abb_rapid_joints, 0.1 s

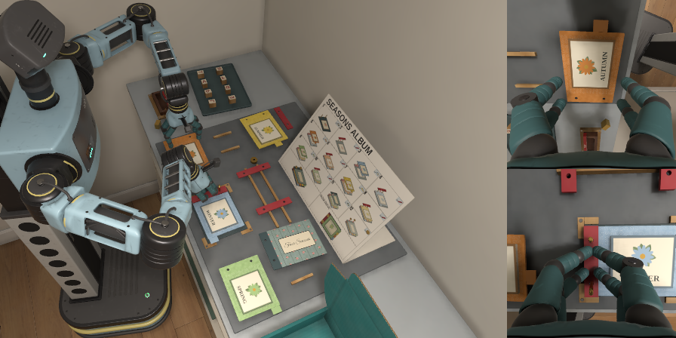R joints 87 33 -108 121 -125 68 -9, 427 -44 46, 36 13 -92, 28 -96 -2, 0, tips 19 -5 131, 19 8 130, -19 11 131, -19 -12 131. L joints 89 52 -96 129 -95 85 -87, 358 147 101, 0 0 -100, -96 -28 0, 80, tips 19 48 131, 19 -48 131, -19 -48 131, -19 48 131. Torso joints 669. Base. Camera 416 -797 1132, 12 60 -79, 99 -15 4
T_ROB_R: MoveAbsJ [87.0,33.2,-107.7,120.5,-125.4,68.3,-9.4], vmax, fine, tool0;
T_ROB_R: g_MoveTo 0.0;
T_ROB_R: Set_thumb [18.6,-5.0,130.6];
T_ROB_R: Set_index [18.6,8.0,130.5];
T_ROB_R: Set_middle [-18.6,10.8,130.9];
T_ROB_R: Set_ring [-18.6,-11.9,131.0];
T_ROB_L: MoveAbsJ [88.9,52.4,-95.9,129.3,-95.1,84.9,-86.5], vmax, fine, tool0;
T_ROB_L: g_MoveTo 79.9;
T_ROB_L: Set_thumb [18.6,47.9,131.0];
T_ROB_L: Set_index [18.6,-48.1,131.3];
T_ROB_L: Set_middle [-18.6,-47.7,131.3];
T_ROB_L: Set_ring [-18.6,48.0,131.2];
Set_torso [668.6];
Set_base [0.0,0.0,0.0];

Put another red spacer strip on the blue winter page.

T_ROB_R: MoveAbsJ [87.0,33.2,-107.7,120.5,-125.5,68.3,-9.3], vmax, fine, tool0;
T_ROB_R: Set_thumb [18.6,-3.1,129.8];
T_ROB_R: Set_index [18.6,4.6,128.6];
T_ROB_R: Set_middle [-18.6,5.3,128.7];
T_ROB_R: Set_ring [-18.6,-6.2,128.6];
T_ROB_L: MoveAbsJ [88.4,52.4,-96.4,129.1,-95.8,84.4,-86.8], vmax, fine, tool0;
T_ROB_L: g_MoveTo 79.5;
T_ROB_L: Set_thumb [18.6,47.3,131.0];
T_ROB_L: Set_index [18.6,-48.0,131.3];
T_ROB_L: Set_middle [-18.6,-48.1,131.2];
T_ROB_L: Set_ring [-18.6,47.6,131.3];
Set_base [-0.1,-0.1,0.0];
